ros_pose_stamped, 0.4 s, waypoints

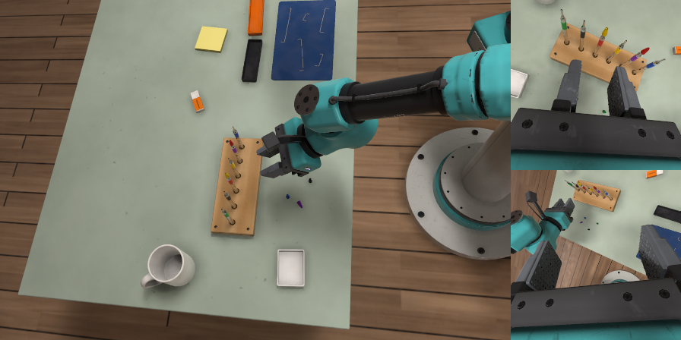R 588 -209 1261, 64 32 -70, 16 -94 -29, 94. L 743 42 988, 80 -9 -60, -9 -100 2, 34. Camera 731 385 1783, 5 -39 -92, -96 25 -15
right_pose: {position: {x: 0.5878, y: -0.2087, z: 1.2612}, orientation: {x: -0.922, y: -0.021, z: -0.349, w: 0.168}}
right_gripper: {position: 0.0940}
left_pose: {position: {x: 0.7426, y: 0.0425, z: 0.9882}, orientation: {x: 0.893, y: -0.037, z: 0.447, w: 0.030}}
left_gripper: {position: 0.0341}

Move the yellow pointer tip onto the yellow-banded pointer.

right_pose: {position: {x: 0.5879, y: -0.2087, z: 1.2611}, orientation: {x: -0.922, y: -0.021, z: -0.349, w: 0.168}}
left_pose: {position: {x: 0.7680, y: 0.0260, z: 0.9721}, orientation: {x: 0.894, y: -0.053, z: 0.445, w: 0.028}}
